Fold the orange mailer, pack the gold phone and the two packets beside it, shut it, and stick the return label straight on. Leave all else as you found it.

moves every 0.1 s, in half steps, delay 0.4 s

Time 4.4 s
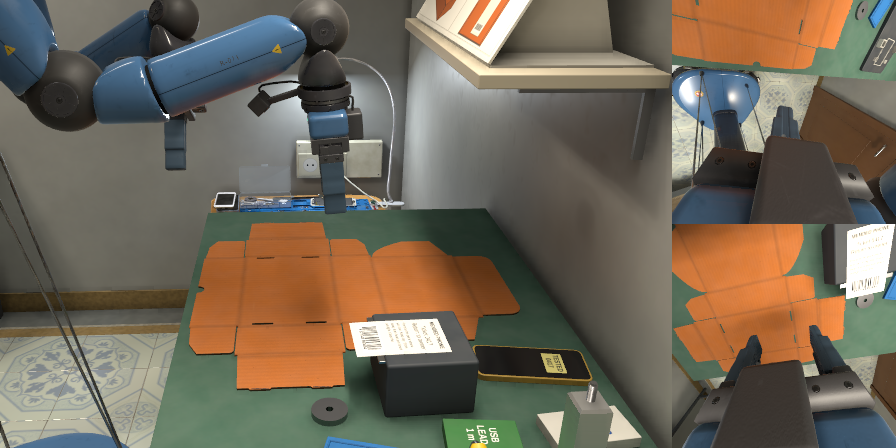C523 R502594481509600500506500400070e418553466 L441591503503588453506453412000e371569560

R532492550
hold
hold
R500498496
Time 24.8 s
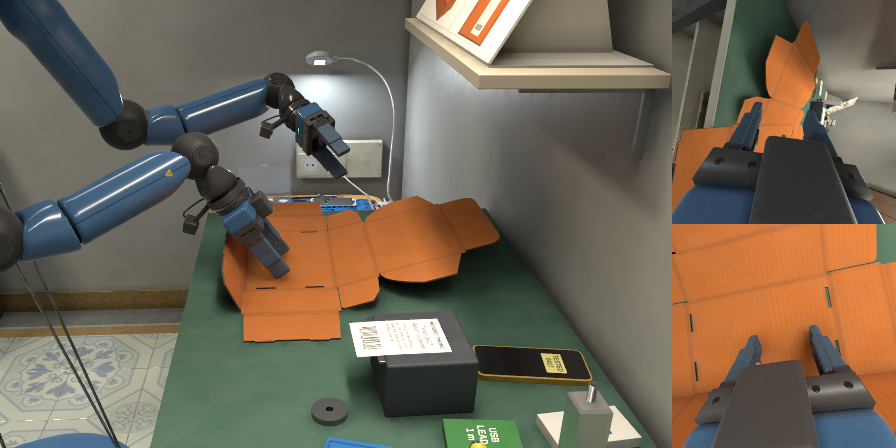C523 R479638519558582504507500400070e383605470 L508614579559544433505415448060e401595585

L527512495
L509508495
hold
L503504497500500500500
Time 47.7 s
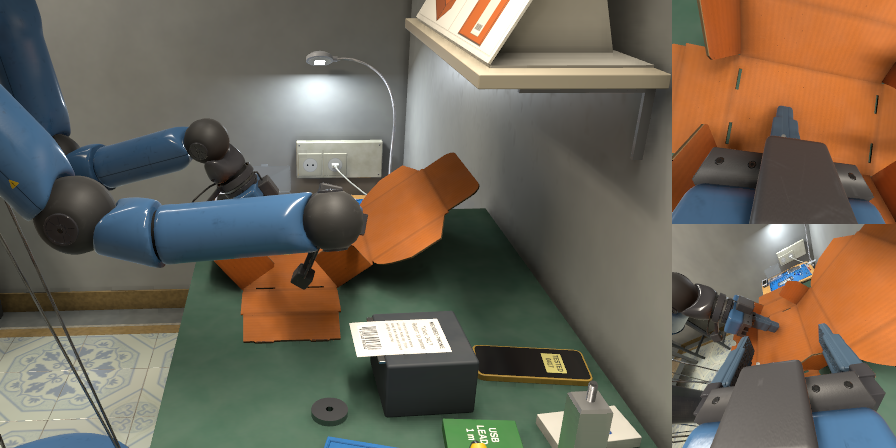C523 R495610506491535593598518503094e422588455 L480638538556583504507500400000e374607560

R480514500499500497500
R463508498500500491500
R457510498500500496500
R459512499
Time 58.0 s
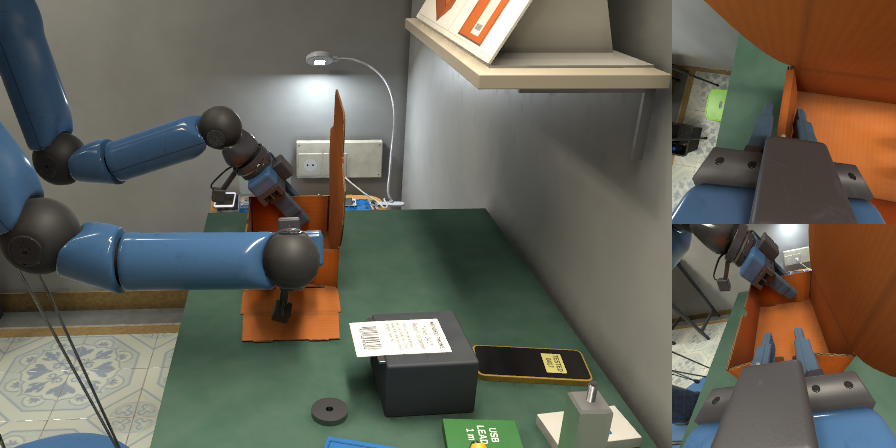C523 R483624511493533594600498508030e407598457 L487633558561578516506515401023e375606562

R502514501497502503500 L506524501
R502512501 L505534503
R502510501498500504500 L505540503
L505540503505498503500
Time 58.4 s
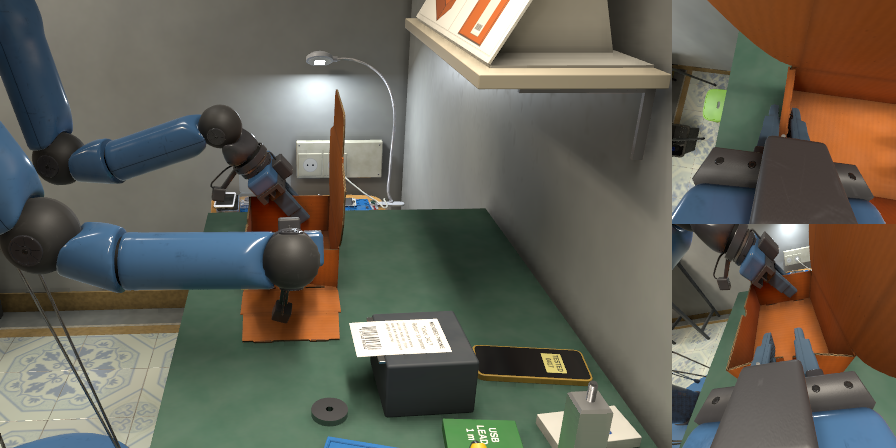C523 R483624511493533594600498508030e408597457 L487633558561578514505513401016e375606562

R502510501
hold
L504532502
L504532502505498504507
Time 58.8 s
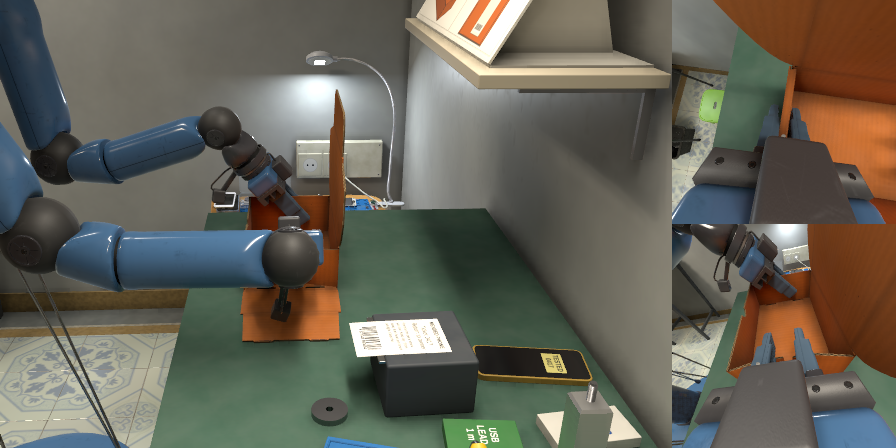C523 R483624511494533594600499507030e408597457 L487634558562577512506511401017e374606563

L504538502
L504544502503498503500
L504550502
L504554502
L504554500
L504552500504500500507
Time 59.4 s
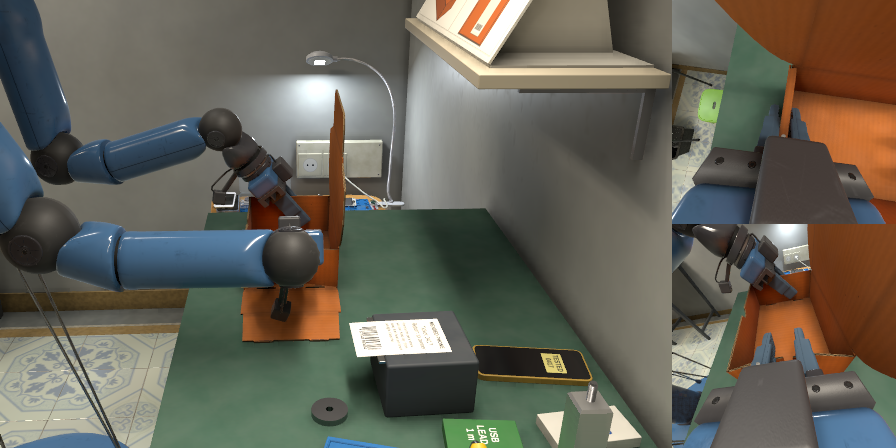C523 R483624511494533594600499507030e408598457 L487634558562578512505511401016e374606563

hold
L506548501504500495500
hold
hold
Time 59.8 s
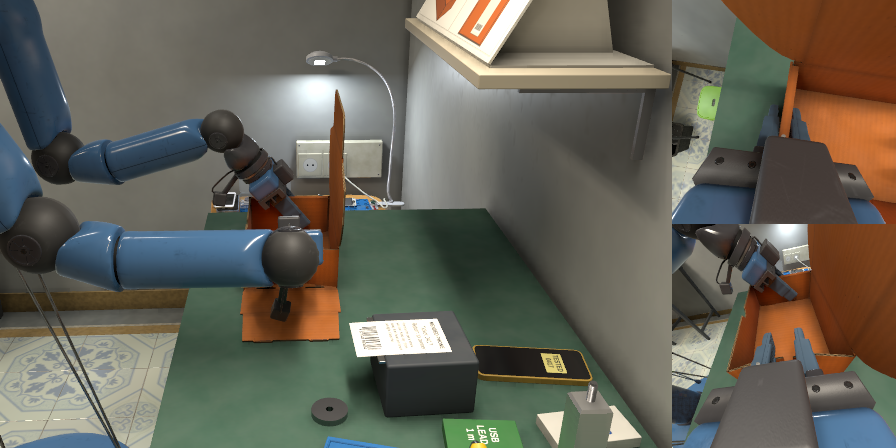C523 R482624511494533594600499507030e408597457 L487636558560579512506510401017e375606563

R503484497499500502495 L507540499498500495505
R505460489496500500500 L507532499492500494500
R512470459474506490500 L507526499488500492500
R518494427450514479500 L507520499486500491505
R521506413441516475495 L507518499490502493505
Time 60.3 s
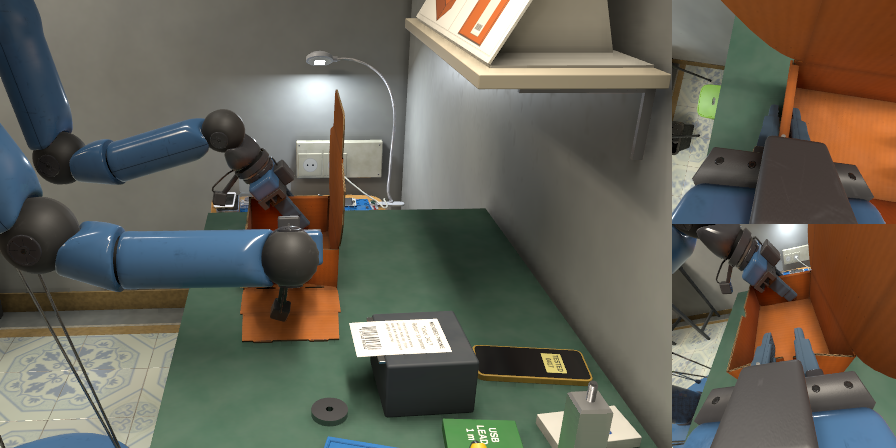C523 R482623511494534594600499507030e408597457 L486636558559580511506510401017e376606563

R521510411438516476500 L506518501496502494505
R521516411438516476495 L505518503501502494505
R520524408439516474500
R521532406439516474495
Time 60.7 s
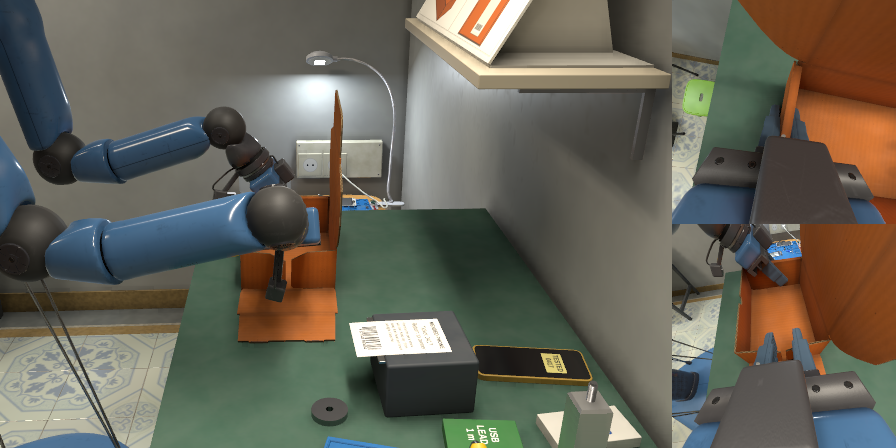C523 R484618499505556582599489502020e404599455 L487636557559581504507501400014e375607563

R521538406439518474500
R521540406437518473497
R519542412441516475500
R513554449463508485497
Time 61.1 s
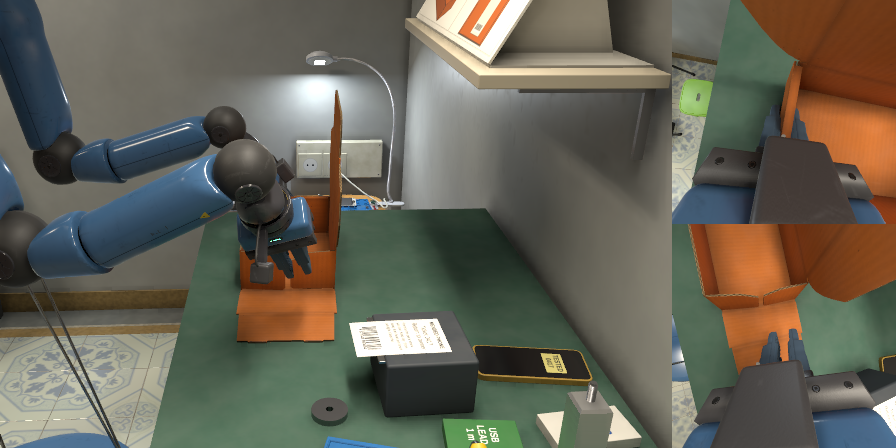C523 R488622478527584548595470499011e399601455 L487636557559581503506500400014e375606563

R506562487
R504542502
hold
hold
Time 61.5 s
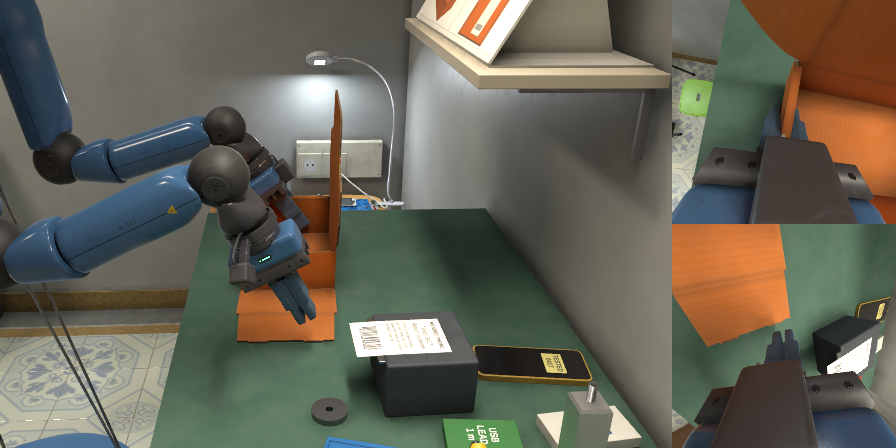C523 R492630459547588506588453504000e390604457 L487636557559581503506500400014e375606563

hold
hold
R503504503
R502504505
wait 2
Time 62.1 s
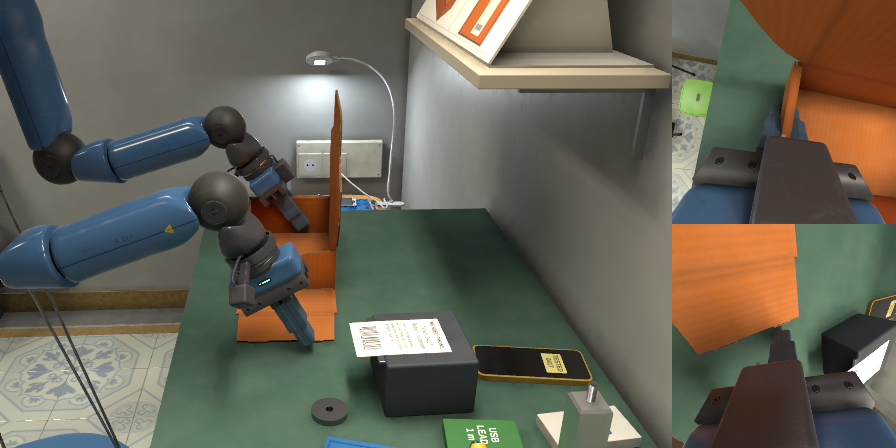C523 R492637458547588504588453505000e387605457 L487636557559581503506500400014e375606563

hold
R495512502500504500500
R488520501
R491518505499502502500
R498510508
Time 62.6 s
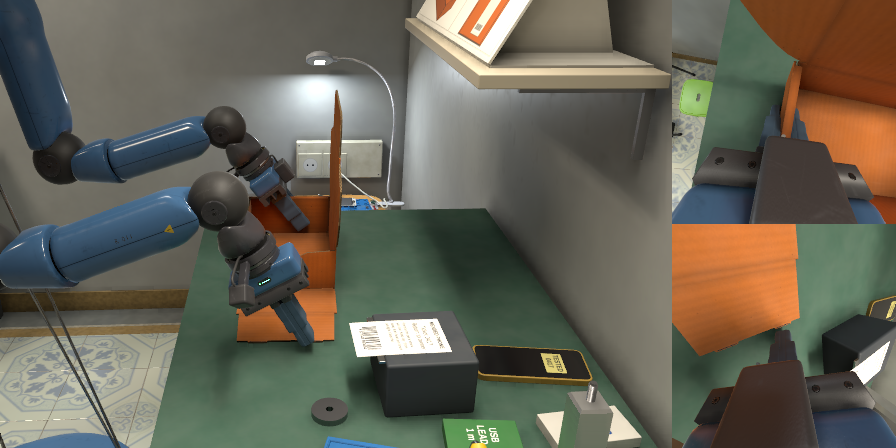C523 R492637459547588504588453505000e387605457 L487636557559581503506500400014e375606563

R501506512
R502504514502504501500
R501502512511518501500 L506518501501500494505
R498498508520534500500
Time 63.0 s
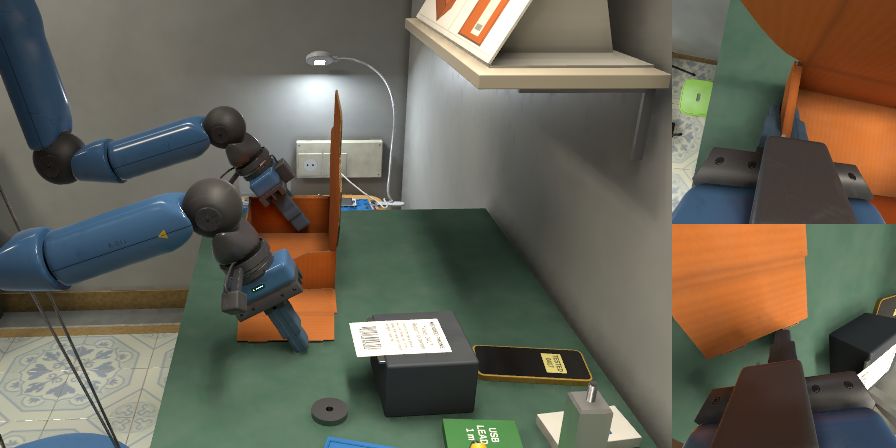C523 R490639459547588502588453504000e385606457 L487636557559581503506500400014e375606563

R494496508532554502500
R492496507542572504500
R490498508549584503500
R488500512552592502500
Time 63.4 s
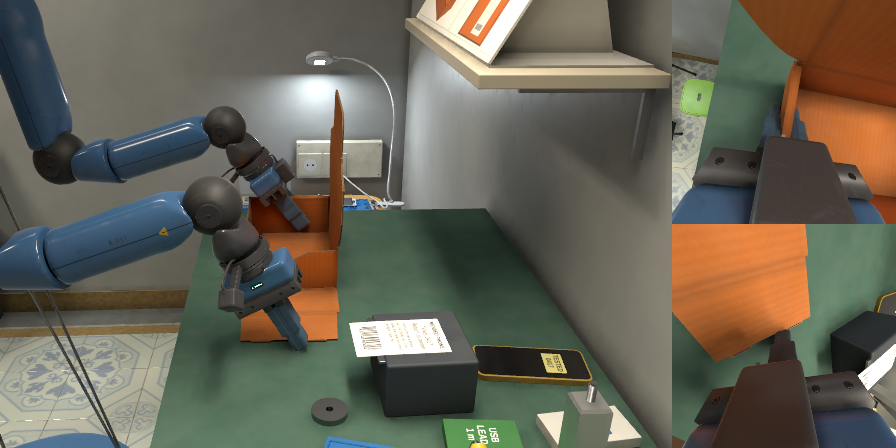C523 R489639460548588501588452497000e384606458 L487636557559581504507500400014e375606563

R487502514554596503500
R488502516556594504500
R490504517551588504500
R492504518550574506500
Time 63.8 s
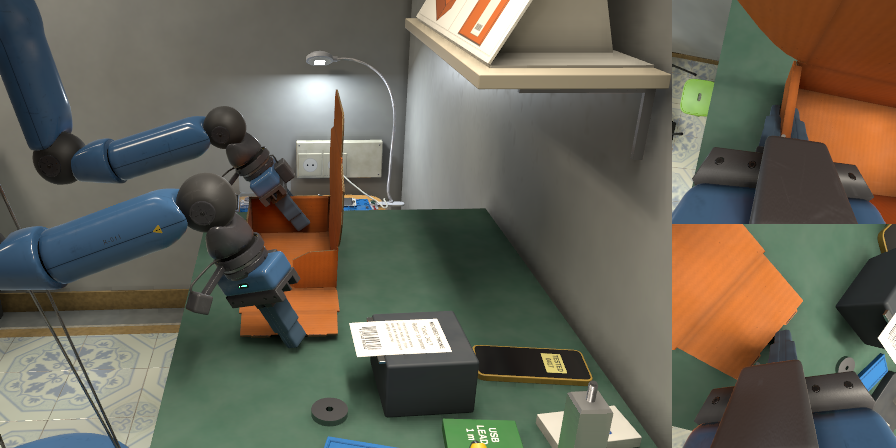C523 R487638460548588501571462441000e382606458 L487636557559581504507500400014e375606563

R496494518558532507500
R501482518573492505500
R503468521588484501500
R503460526597492501500
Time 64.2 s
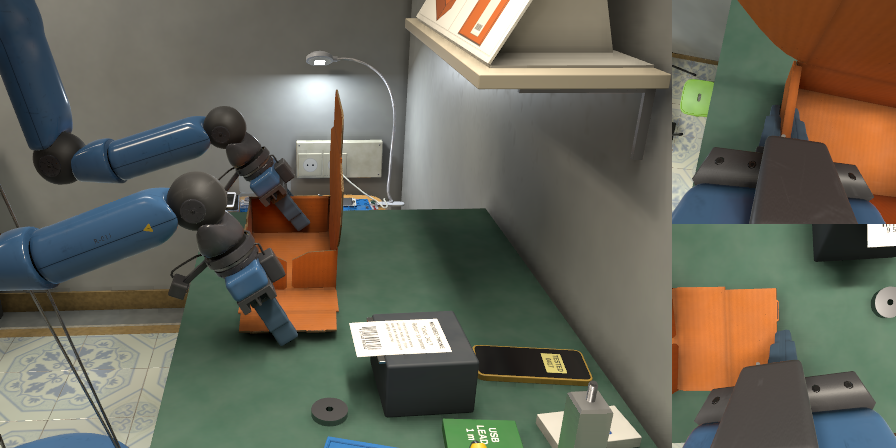C523 R485638461548588501512494401000e380607458 L487636557559581504506500400014e375606563

R511454534596498502500
R517454534589500503500
R513470519555500501500
R507490503
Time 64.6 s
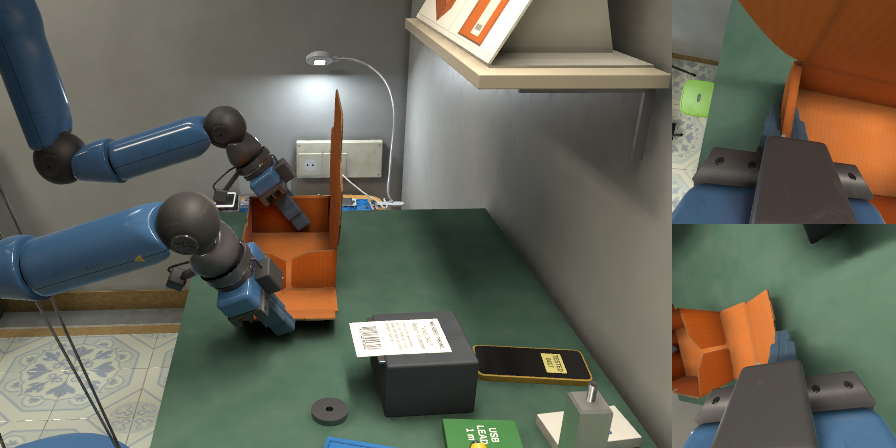C523 R484634464545579542502546411000e381606454 L487636557559581503506500400014e375606563

R504500500503500499500
hold
R504502502502500501540
R507504510506498501540
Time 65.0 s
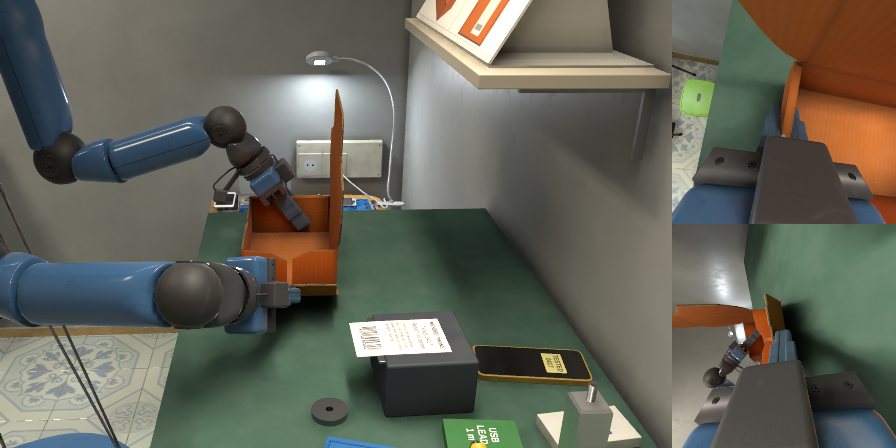C523 R486626470544542579502588452000e385605450 L487636557559581504506500400014e375606563

R509504519511498501540
R508498526508500502540
R506488529506500501540
R504484535502500501526
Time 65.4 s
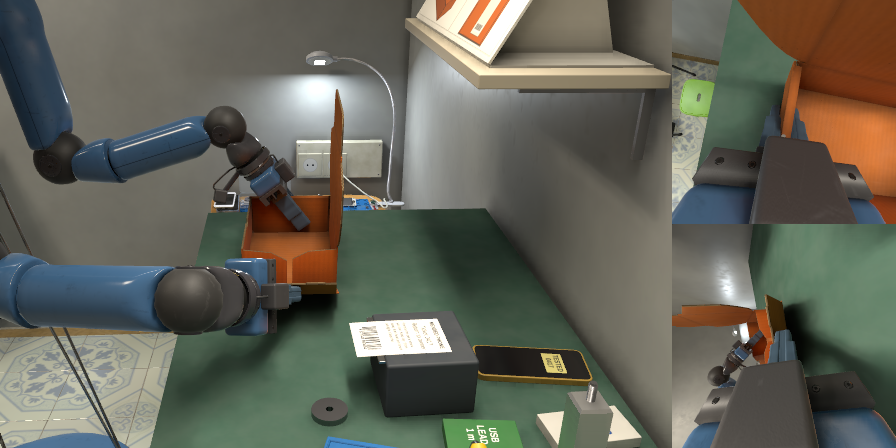C523 R486625470544541580502589454000e385605450 L487636557559581504506500400014e375606563

R507484538
R507486543
R506486549497500501500
R507488556496500500500
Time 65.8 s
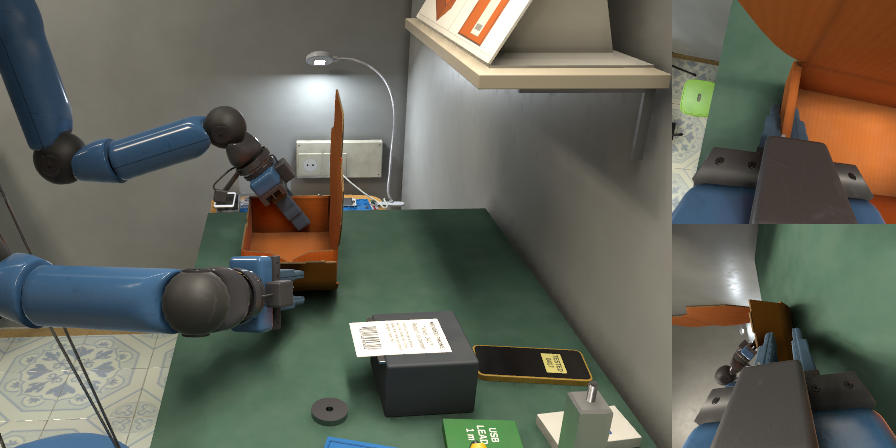C523 R487624475543536583502591459032e386605451 L487636557559581504506500400014e375606563

R509492561494500499500
R508496574489500499500
R506502578480500500500
R504506554461502498500
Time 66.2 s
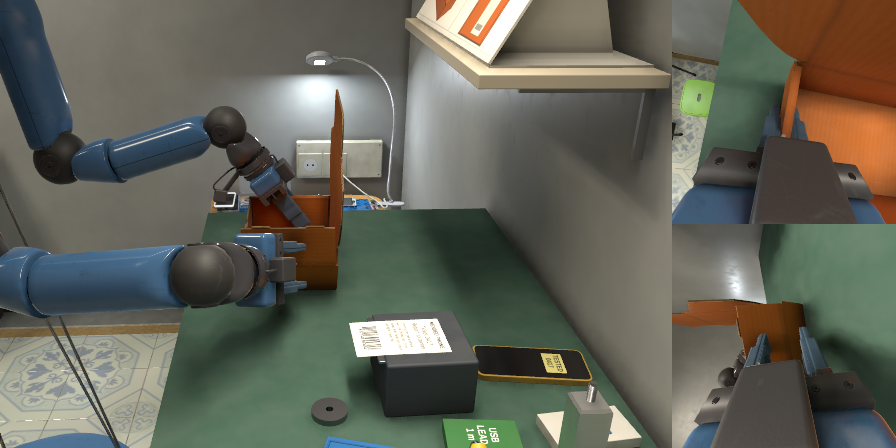C523 R487620484543537582502591458043e385606453 L487636557559581504506500400014e375606563

R503506528442506493500
R503506517434508491500
R502510514432506491500
R502516514433504489500
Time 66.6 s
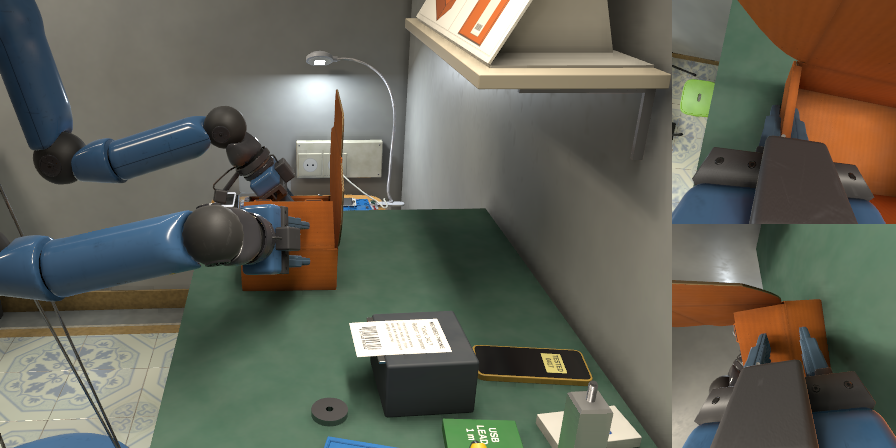C523 R488619500544544579503587450043e384606457 L487636557559581504506500400014e375606563

R503524512437504489500
R503544508447504486500
R503566503458502485500
R510574498464500492500
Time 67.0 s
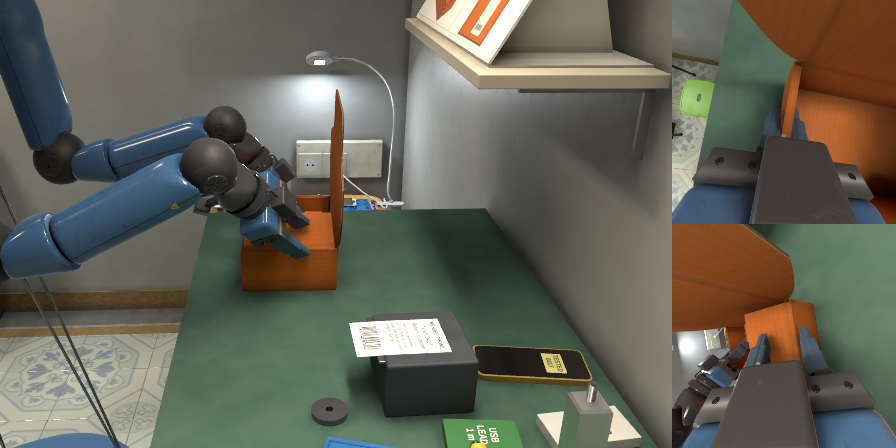C523 R488620504551572548504553416044e385606461 L487636557559581504506500400014e375606563

R515566487465500499500
R514536480469500501500
R507506479473500501500
R505492485480500500500
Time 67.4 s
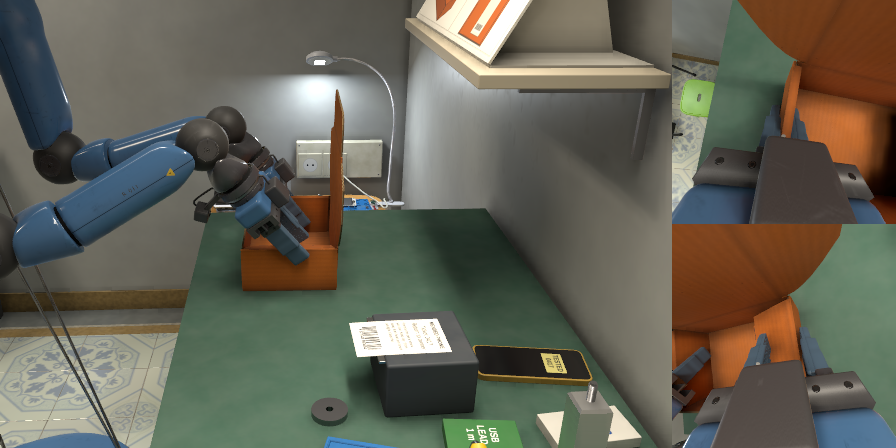C523 R488626505561578514505514401044e384606466 L487636557559581504506500400014e375606563

R503492493489500499500
hold
R503500497497502501500
hold
